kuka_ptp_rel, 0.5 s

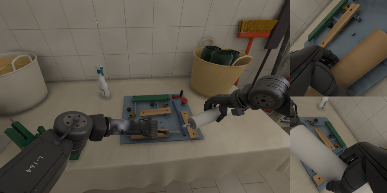R joints 108 83 -105 123 79 -56 24, 467 -299 281, 0 0 -100, 93 36 0, 40, tips 12 12 104, 17 64 105, 3 65 106, -11 65 102, -23 64 92. L joints 77 -1 -117 68 43 -56 95, 570 -67 35, 0 0 -100, -100 1 0, 60, tips 13 -3 104, 18 -76 105, 3 -76 105, -10 -77 102, -23 -78 91. Torso joints 743. Base. Camera 140 -9 660, 77 -6 -63, -7 -100 0

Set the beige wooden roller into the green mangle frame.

R: GRIP(25.5)
L: PTP_REL {A1 -0.14, A2 -0.08, A3 0.00, A4 -0.28, A5 -0.02, A6 0.14, A7 -0.09}
L: GRIP(51.7)
L: SET_thumb({thumb_x -0.1, thumb_y -7.2, thumb_z 0.0})
L: SET_index({index_x 0.0, index_y 5.8, index_z -0.2})
L: SET_middle({middle_x 0.0, middle_y 5.6, middle_z -0.1})
L: SET_ring({ring_x 0.0, ring_y 5.8, ring_z 0.0})
L: SET_little({little_x -0.3, little_y 9.8, little_z 1.2})
